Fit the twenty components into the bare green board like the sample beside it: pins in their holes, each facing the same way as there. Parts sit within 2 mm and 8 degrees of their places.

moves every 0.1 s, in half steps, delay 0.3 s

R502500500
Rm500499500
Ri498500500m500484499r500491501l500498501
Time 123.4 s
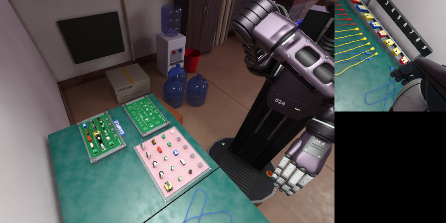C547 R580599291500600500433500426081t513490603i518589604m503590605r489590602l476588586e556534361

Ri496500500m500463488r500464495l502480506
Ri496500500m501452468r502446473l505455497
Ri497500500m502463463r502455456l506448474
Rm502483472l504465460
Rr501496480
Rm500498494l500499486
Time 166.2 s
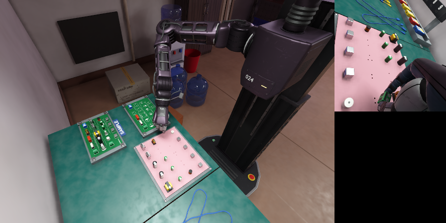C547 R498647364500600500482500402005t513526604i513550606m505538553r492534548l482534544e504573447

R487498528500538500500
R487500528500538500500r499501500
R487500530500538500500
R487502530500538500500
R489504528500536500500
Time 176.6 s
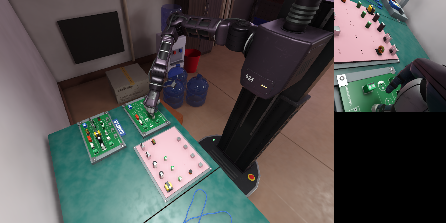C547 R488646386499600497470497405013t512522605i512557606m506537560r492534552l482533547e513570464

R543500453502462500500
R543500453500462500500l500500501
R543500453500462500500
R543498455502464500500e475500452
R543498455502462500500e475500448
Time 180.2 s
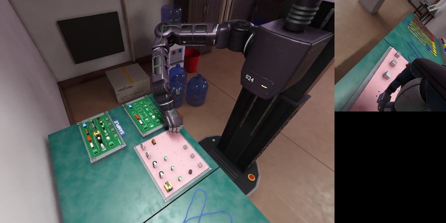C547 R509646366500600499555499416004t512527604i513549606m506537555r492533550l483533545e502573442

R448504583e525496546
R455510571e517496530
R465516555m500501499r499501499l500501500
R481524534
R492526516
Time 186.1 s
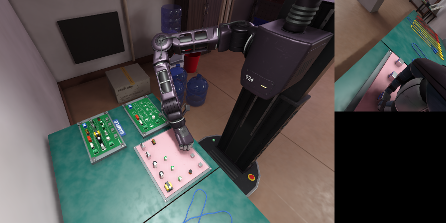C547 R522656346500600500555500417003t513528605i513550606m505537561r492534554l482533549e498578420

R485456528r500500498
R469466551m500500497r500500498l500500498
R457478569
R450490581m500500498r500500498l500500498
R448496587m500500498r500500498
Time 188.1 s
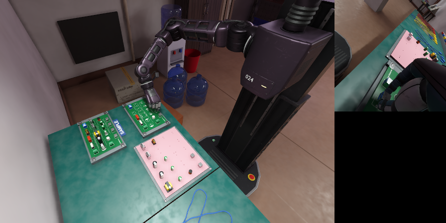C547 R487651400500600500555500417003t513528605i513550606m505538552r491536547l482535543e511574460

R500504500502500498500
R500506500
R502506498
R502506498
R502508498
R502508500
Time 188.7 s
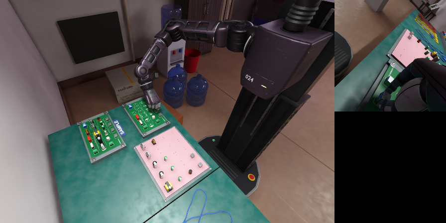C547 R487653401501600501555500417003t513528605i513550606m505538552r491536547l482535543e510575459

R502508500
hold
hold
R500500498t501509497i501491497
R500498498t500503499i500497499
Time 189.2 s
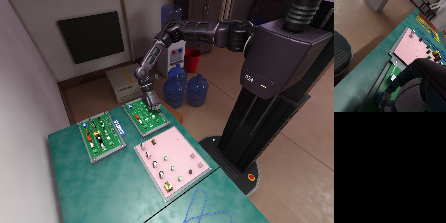C547 R487654401501600501555500417003t513528605i513550606m505538552r491536547l482535543e510576458

Rt500499500i500501500
Rt500497500i500503500
Rt500495500i500505500
R502496498t500495500i499506500m500499504r500500503l500500502
R502484498t500497500i499503500r500499503l500499503e500486502
R504468496m500499507r500498506l501498505
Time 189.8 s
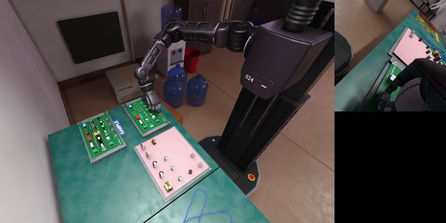C547 R487654400501600501555500417007t512526605i513552606m505538552r491536547l482535543e510576458

R512458484m500500504r500500504l500499503
R523460466t500498500i500501500r500500503
R537470443m500500502r500500502l500500501
R552482421r500500502l500500501
R560492407m500500502
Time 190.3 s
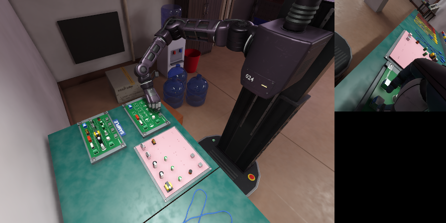C547 R489648398501600501555500417012t512522605i512557606m505537559r492534552l482533547e510572460

R562498405m500500502r500500501l500500501e471496451
R562498403l501500501
R562498405r500499501
R564498405l501500501
R564500405
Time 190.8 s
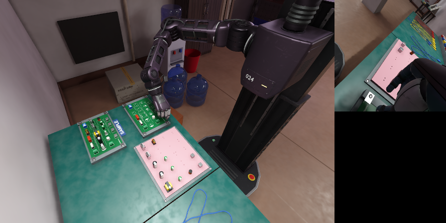C547 R502645377501600501555501417014t512521605i512558606m506536561r492534555l481533548e504571449

R562500403e476496412
R560500405498502502500e480490404
R560500409e486490404
R558502417498500500500e494500408
R545506433
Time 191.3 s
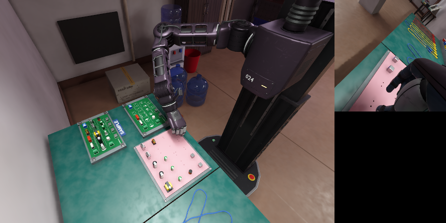C547 R518645353500600501555501417014t512520605i512558606m506536562r492534556l482533549e498571426

R533510453
R518508474
hold
hold
hold
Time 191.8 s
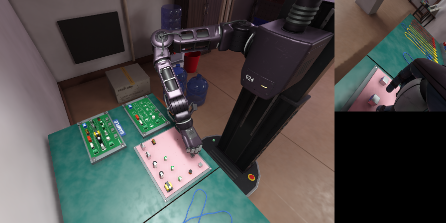C547 R529646335500600500555500417014t512520605i512558606m506536562r492534556l482533549e497572409

hold
R502518500
R502536500
R502542502
R502536500t500506500i501492500
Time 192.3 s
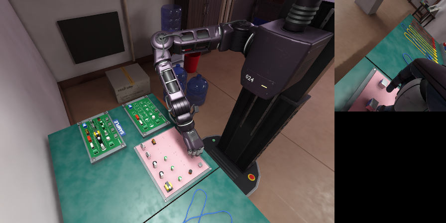C547 R529647335500600500555500417014t512520605i512558606m506536562r492534556l482533549e497573409

R502524500
R502512500t500506500i501492500
Rt500506500i501492500
Rt500502499
Rt501505498i501493497r500500499
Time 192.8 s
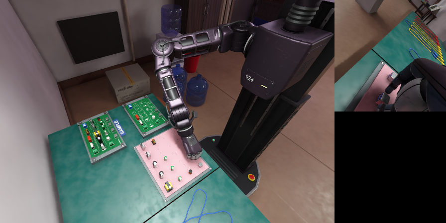C547 R529656335500600500555500417007t512525605i513552606m506536562r492534556l482533549e498578408

Rt501510497i502489495m500500498r500500498l500500498
Rt502512496i502488494m500500497r500500497
R502496500t502513497i502488496
R502482500m500500497r500500498l501500498
R500466502t501512497m500500497r500500498e496474506
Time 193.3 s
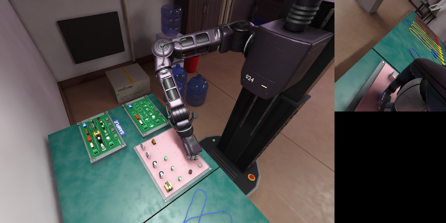C547 R529656335500600500555500417004t512526605i514549606m506536561r492534554l482533549e498578408

R490456518r500500498l501500498e494466526
R477456538e493466552
R461468565m500500497r500500498l500500498
R448482585
R442494595
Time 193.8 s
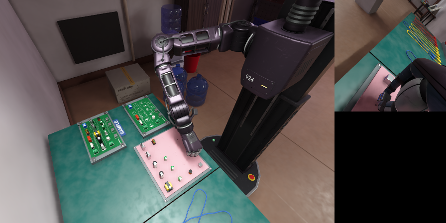C547 R528649338500600500555500416003t512527605i514549606m506537557r492533551l483533546e497572413

R442500595m500501498r500501498l500501499
R440500597e526500597
R440500597e530498589
R438500597e532496581
R438502599e533496571
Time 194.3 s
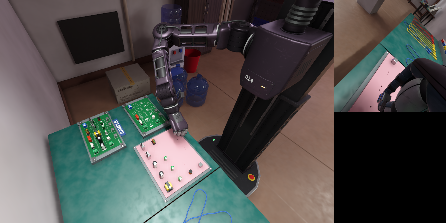C547 R513646360500600500555500416004t512527605i514549606m506537553r492534549l482534544e501572440

R438498595
R440498595t502511496r500501499l500501499
R440500597
R440502595
R446508583
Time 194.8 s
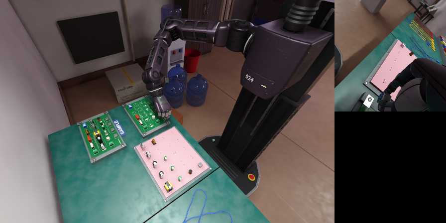C547 R497645386500600499555499416004t512527605i514549606m506538553r492534548l482534544e509572457

R457516567t502511497r499501499
R473524543
R488528520
R498520504
R500508500
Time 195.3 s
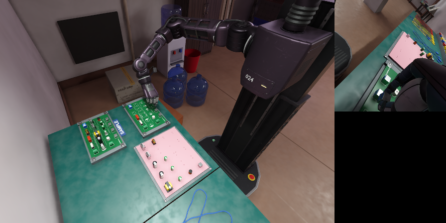C547 R483648407500600499555499416004t513527604i514549606m506538553r492535547l482535543e512573462

hold
hold
hold
R502502496502502500500
R502504496502504500500
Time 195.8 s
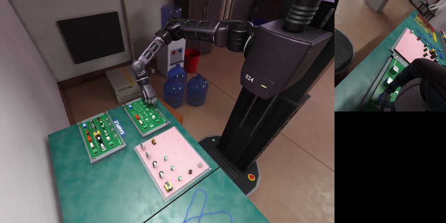C547 R482651409500600500555500417004t513527604i514549606m506538553r491536547l482535543e512574461

R502506498
R502508500
R500508498
R500506498
R502506498
R502506500
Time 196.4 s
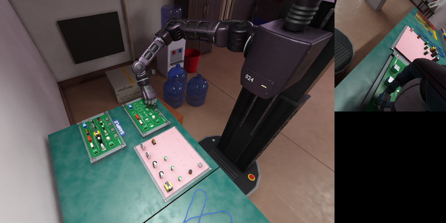C547 R482653409500600501554500416004t513527604i514549606m506538553r491536547l482535543e511575460

R502504500
hold
hold
Rt501506499i501494498
R502498498t500501500i500501500
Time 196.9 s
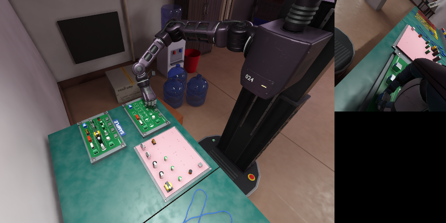C547 R482654409500600501554500416004t513526605i514549606m506538553r491536547l482535543e511575460

Rt500498500i500502500
Rt500496500i499504500
Rt500494499i499508499m500500502r500500501l500500501
R502496500t500495500i499506499m500498503r500498505l501497503e500492500
R502484500t500499500m500499506r500499504l500499503
R502468496t500502500i499500500r500498504l501498505
R510460484i500499500m500500505r500500504
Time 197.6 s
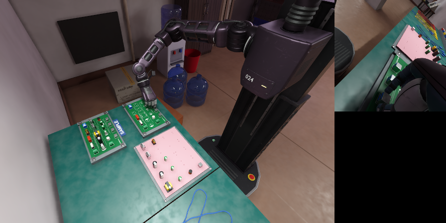C547 R482654409500600501554500416013t513521604i513556605m506537554r491535548l482535544e511575460

R523458466t500499500i500501500m500500504l500499503
R537468443m500500502r500501503
R549482423m500500502r500500502l500500501
R558492409l501500501e480496474
R560496405
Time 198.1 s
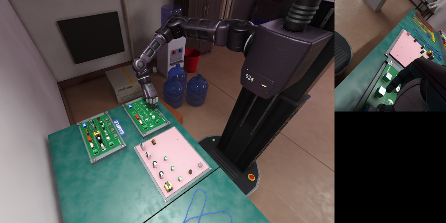C547 R486646402500600501554501416013t513521604i513557605m506536561r491534554l482533549e512572462

R562498405
R562500405
R562500407e469502439
R562498405498498500500e467496429
R562498405
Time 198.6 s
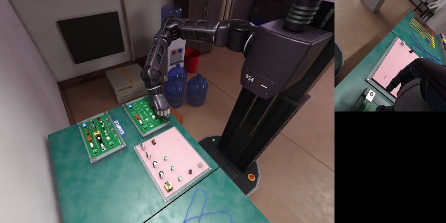C547 R501645379500600501554501416014t513520605i513558605m506536562r492534555l482533550e506572452

R562498405
R562500407
R562500407e482496406
R562498405e488494396
R562498407e496496394
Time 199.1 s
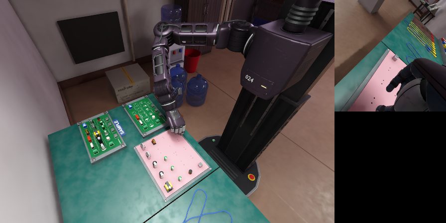C547 R517645354500600501554501416014t513520605i513558605m506536562r492534555l482533550e498571431

R560500411e502498402
R556504419498500500500e510506406
R543508435
R531510453
R516508476
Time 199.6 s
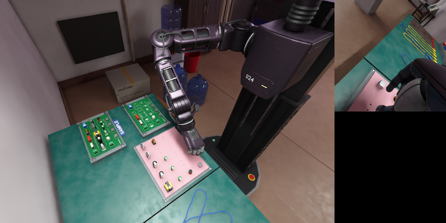C547 R532645331500600501555501416014t513520605i513558605m506536562r492534555l482533550e498571404

R508502492
hold
R502500500
hold
hold
